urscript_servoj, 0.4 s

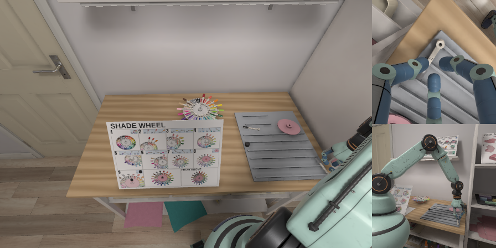R joints 71 42 105 4 28 -158, 143 -495 68, -2 -8 -100, 12 99 -8, 16, tips 0 -16 147, 14 8 147, -14 8 146. Torso joints 314. Base. Camera 41 185 741, 59 -20 -78, -33 -95 0
servoj([1.2468, 0.7260, 1.8255, 0.0693, 0.4939, -2.7532])
rq_move(226)
set_thumb([0.000, -0.016, 0.147])
set_index([0.014, 0.008, 0.147])
set_middle([-0.014, 0.008, 0.146])
set_torso([0.314])
set_base([0.000, 0.000, 0.0000])

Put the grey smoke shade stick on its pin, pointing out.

servoj([1.2412, 0.7912, 1.8174, 0.0767, 0.4353, -2.7557])
rq_move(225)
